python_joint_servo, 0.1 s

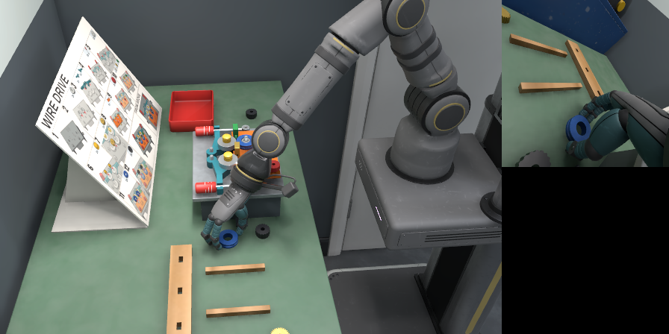R joints -8 24 10 114 38 7 -51, 498 174 832, 0 0 -100, 87 50 0, 40, tips 13 13 104, 21 66 105, 5 66 105. Torso joints 484. Base. Camera 507 832 1583, -6 -75 -66, -100 8 0
arm.servo_j([-0.141, 0.426, 0.177, 1.997, 0.672, 0.118, -0.889])
arm.gripper.move(0.040)
arm.move_thumb(0.013, 0.013, 0.104)
arm.move_index(0.021, 0.066, 0.105)
arm.move_middle(0.005, 0.066, 0.105)
torso.move(0.484)
base.move(0.000, 0.000, 0.000)

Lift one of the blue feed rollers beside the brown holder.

arm.servo_j([-0.213, 0.382, 0.099, 1.989, 0.643, 0.170, -0.834])
arm.gripper.move(0.052)
arm.move_thumb(0.013, 0.006, 0.104)
arm.move_index(0.021, 0.071, 0.105)
arm.move_middle(0.005, 0.070, 0.105)
